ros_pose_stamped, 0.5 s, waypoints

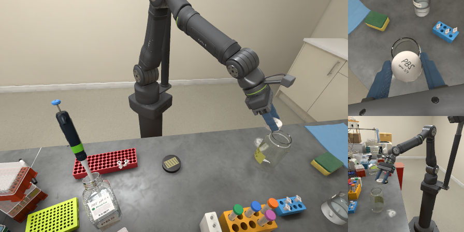R 129 670 208, -8 70 -71, 99 11 0, 49. Camera 655 608 566, -63 -40 -66, -57 82 6
pose: {position: {x: 0.1286, y: 0.6699, z: 0.2078}, orientation: {x: -0.614, y: -0.690, z: -0.256, w: 0.284}}
gripper: {position: 0.0489}

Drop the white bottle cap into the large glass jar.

pose: {position: {x: 0.1197, y: 0.7149, z: 0.1836}, orientation: {x: -0.614, y: -0.690, z: -0.255, w: 0.284}}
gripper: {position: 0.0389}
